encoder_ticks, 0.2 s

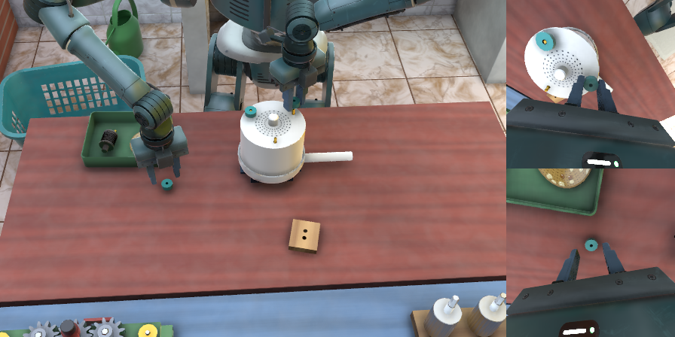R joints 107 41 -126 107 -84 63 32, 434 -198 49, 0 0 -100, -48 88 0, 43. L joints 130 27 -115 126 -63 68 127, 314 77 193, 1 0 -100, -66 75 0, 24. Torso joints 356. Base. Camera 1194 72 1053, -62 -6 -78, -11 99 1
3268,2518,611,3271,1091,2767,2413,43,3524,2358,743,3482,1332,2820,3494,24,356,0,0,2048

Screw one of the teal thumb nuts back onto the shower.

3268,2517,611,3270,1091,2767,2413,43,3529,2358,731,3479,1334,2813,3545,16,356,0,0,2048
